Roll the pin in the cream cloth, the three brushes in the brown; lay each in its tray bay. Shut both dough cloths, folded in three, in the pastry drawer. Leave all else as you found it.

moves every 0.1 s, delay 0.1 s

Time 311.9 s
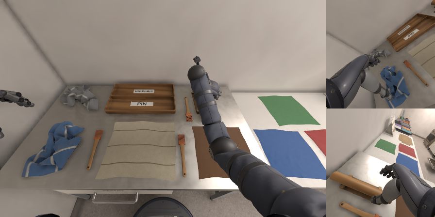C549 R563620385500594534600500501077t515501624i521592626m504594625r488593622l472594607e555608297 L389577309500600500500500400096t515512623i521394624m504394625r487393622l472396602e368576224 E500549

R500519516501499499500t500507500i500497500m501498500l500499500e505493506
R500521514t500498500i500501500m500498500e509494506
R501522513500500500500t500498500i500501500m500499500
R501523511
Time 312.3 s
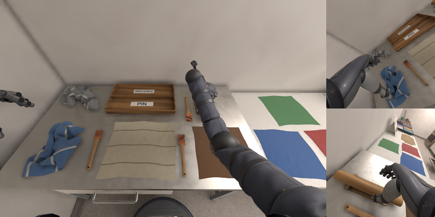C549 R563629393500594534600499502069t515507625i521590626m504591625r488591622l473589609e556605300 L389577309500600500500500400096t515512623i521394624m504394625r487393622l472396602e368576224 E500549

R500523510
R500520507
R500514504
R500507502
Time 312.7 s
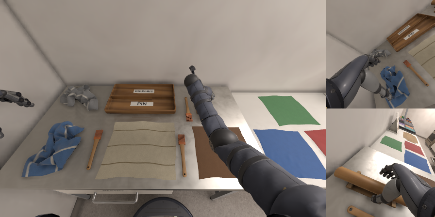C549 R563639397500594534600499501072t515504625i521591626m504590625r488591622l473589609e555602301 L389577309500600500500500400096t515512623i521394624m504394625r487393622l472396602e368576224 E500549

hold
hold
hold
R500502500
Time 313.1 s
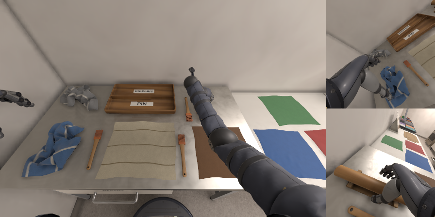C549 R563640398500594534600499501072t515504625i521591626m504590625r488591622l473589609e555602302 L389577309500600500500500400096t515512623i521394624m504394625r487393622l472396602e368576224 E500549

R500504501
R500506502
R500508503e504496502
R500509502e505496503
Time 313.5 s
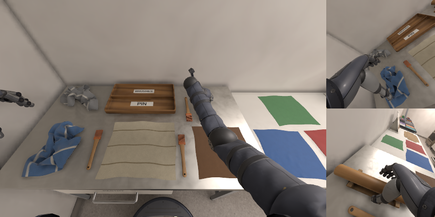C549 R562643398500594534600499502072t515504625i521591626m504590625r488591622l473589609e554602302 L389577309500600500500500400096t515512623i521394624m504394625r487393622l472396602e368576224 E500549

R501508502e503497502
R501507502
R501505502
R500502501
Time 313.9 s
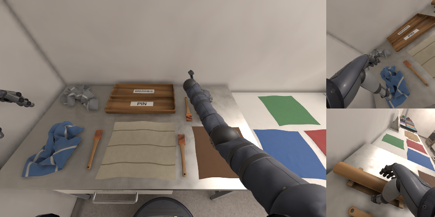C549 R563646399500594534600499501072t515504625i521591626m504590625r488591622l473589609e555600303 L389577309500600500500500400096t515512623i521394624m504394625r487393622l472396602e368576224 E500549

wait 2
Rt500504500i500496500m500495500r500495500l499497500
Rl499497500
Ri500496500m500495500r500495500l499499500
Rt500504500i500496500m500495500r500495500l499502499
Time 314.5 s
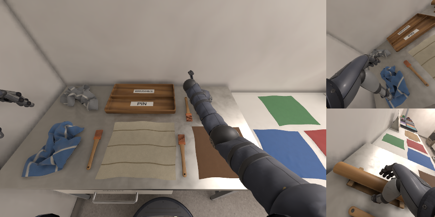C549 R563646399500594534600499501066t515506625i521588626m504587625r488587622l473584611e555600303 L389577309500600500500500400096t515512623i521394624m504394625r487393622l472396602e368576224 E500549

Rt500504500i500496500m500495500r500495500l499503498
Ri500496500m500495500r500495500l499505498
Rt500504500i500496500m500495500r500495500l499508498
Rt500504500i500495500m500495500r500495500
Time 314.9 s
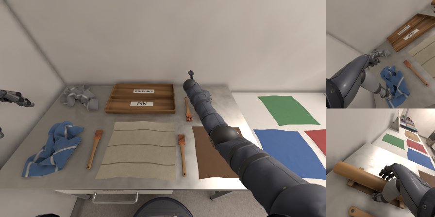C549 R563646399500594534600499501057t515510625i521583626m504581625r488582622l473583611e555600303 L389577309500600500500500400096t515512623i521394624m504394625r487393622l472396602e368576224 E500549

Rt500504500i500495500m500495500r500495500
Rt500504500i500495500m500495500r500495500l500502499
Rt500504500i500495500m500495500r500495500
Rt500504500i500495500m500495500r500495500
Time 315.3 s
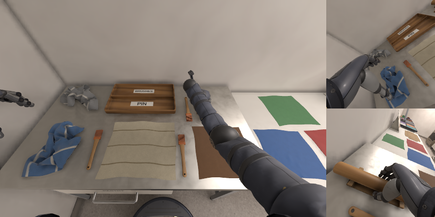C549 R563646399500594534600499501046t515515625i521577626m504575625r488576622l472590609e555600303 L389577309500600500500500400096t515512623i521394624m504394625r487393622l472396602e368576224 E500549

Rt500504500i500494500m500495500r500495500
Rt500504500i500494500m500495500r500495500
Rt500499500i500494500m500500499r500495500
Rt500507499i500497499m500498499r500499500l500498501
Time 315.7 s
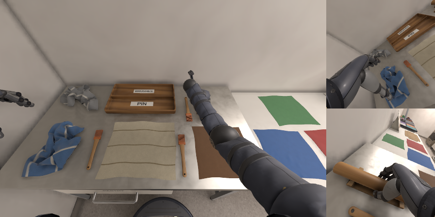C549 R563646399500594534600499501038t515517625i521571626m504570626r488569622l472590609e555600303 L389577309500600500500500400096t515512623i521394624m504394625r487393622l472396602e368576224 E500549

Rt501520496i500492498m500496498r500498499l500497501
Rt502531492i500488496m500492498r500497499
Rt502531491i500485496r500496499
Rt502531491i499483495m500490497
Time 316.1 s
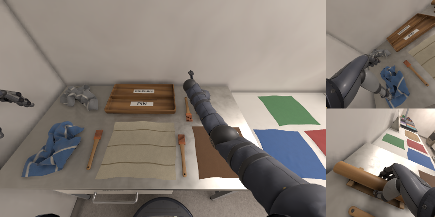C549 R563647399500594534600499502035t515520624i521570625m504570625r487569622l472587610e555600303 L389577309500600500500500400096t515512623i521394624m504394625r487393622l472396602e368576224 E500549

Rt502530491
hold
Rm501490497
hold
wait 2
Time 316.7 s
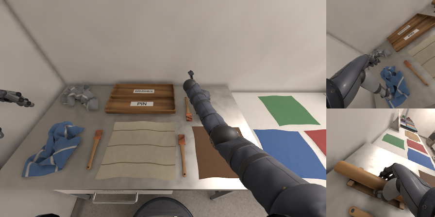C549 R563647399500594534600499502035t516520624i520570625m504569625r487569622l472587610e555600303 L389577309500600500500500400096t515512623i521394624m504394625r487393622l472396602e368576224 E500549

hold
R500489498
R500479497500499500500
R500474494500498500500
R498474491500495500500
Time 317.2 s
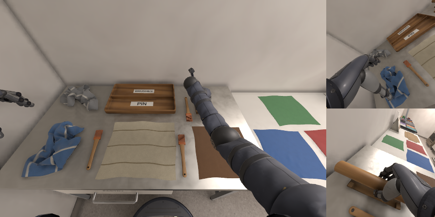C549 R563641398500594534600499503035t516520624i520570625m504569625r487568622l472587610e556601303 L389577309500600500500500400096t515512623i521394624m504394625r487393622l472396602e368576224 E500549

R494477488500491500500
R489482485500488500500
R483487483500487500500
R478489482500486500500
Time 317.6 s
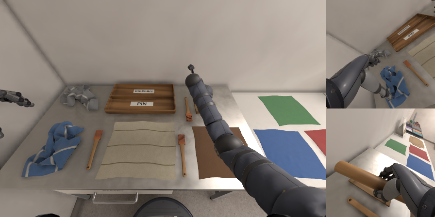C549 R559632393495594534599500517035t516520624i520570625m504569625r487568622l472587610e560607298 L389577309500600500500500400096t515512623i521394624m504394625r487393622l472396602e368576224 E500549

R477492482500486500500t500530491r501496499
R477495482500486500500
R478497482500487500500e506511487
R478499482500487500500
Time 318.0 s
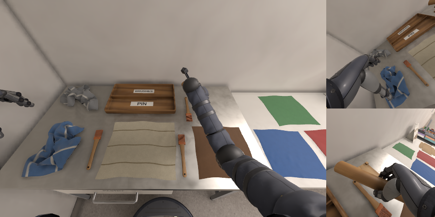C549 R548629385488594532593499538035t515520624i520570625m504569625r488568622l472587610e562613291 L389577309500600500500500400096t515512623i521394624m504394625r487393622l472396602e368576224 E500549

R478500483500486500500
R477499483500486501500e510507491
R477498483500486501500e519501496
R477499483500486500500e521498499
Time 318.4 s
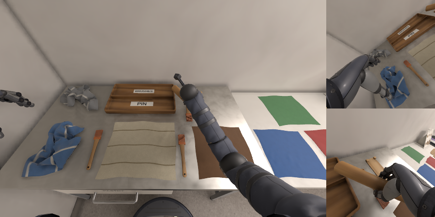C549 R538629377481594529583499556035t515520624i520570625m504569625r488568622l472587610e565617286 L389577309500600500500500400096t515512623i521394624m504394625r487393622l472396602e368576224 E500549

R476500483500487500500e517498499
R475499482500487500500e515497500
R474499482499486500500e510498499
R474499482499486500500e504501497
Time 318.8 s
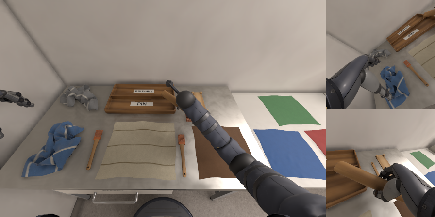C549 R527630369476594525569499572035t515520624i520570625m504569625r488568622l472587610e573617286 L389577309500600500500500400096t515512623i521394624m504394625r487393622l472396602e368576224 E500549

R472499482500486501500
R472500482500486501500
R472500482500486500500
R471499482500486500500
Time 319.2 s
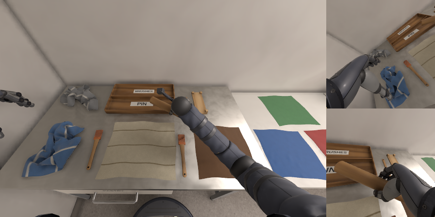C549 R515630361471594519552499585035t515520624i520570625m504569625r488568622l472587610e573618284 L389577309500600500500500400096t515512623i521394624m504394625r487393622l472396602e368576224 E500549

R470500482500486500500
R469501481500487500500e494501500
R469500481500487500500
R468500481499486501500
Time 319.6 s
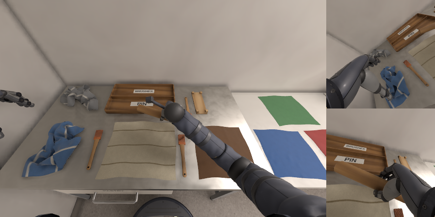C549 R501631353468594513534499594035t515520624i520570625m504569625r488568622l472587610e571619283 L389577309500600500500500400096t515512623i521394624m504394625r487393622l472396602e368576224 E500549

R467501481499486501500
R466501481500486500500
R465501481500486500500
R466501482500487500500e488499504
